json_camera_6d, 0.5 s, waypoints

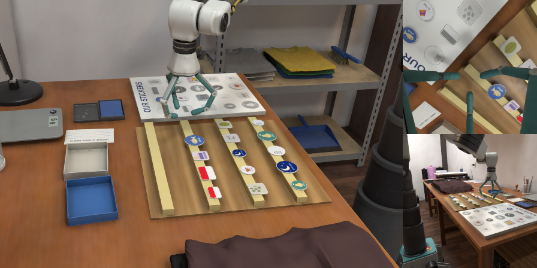R -55 -38 1261, -6 86 50, 46 47 -75, 48, tips 0 -30 167, 27 15 167, -26 15 167. Base. Camera 636, 6 -86 -50
{"arm": {"position": [-0.055, -0.038, 1.261], "rotation": [0.885, -0.188, 0.427, 0.463, 0.467, -0.753], "gripper": 0.048, "thumb": [0.000, -0.030, 0.167], "index": [0.027, 0.015, 0.167], "middle": [-0.026, 0.015, 0.167]}, "base": [0.000, 0.000, 0.000]}

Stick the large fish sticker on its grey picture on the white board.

{"arm": {"position": [-0.019, 0.020, 1.196], "rotation": [0.890, -0.184, 0.417, 0.452, 0.469, -0.759], "gripper": 0.048, "thumb": [0.000, -0.030, 0.167], "index": [0.027, 0.015, 0.167], "middle": [-0.027, 0.015, 0.168]}, "base": [0.000, 0.000, 0.000]}
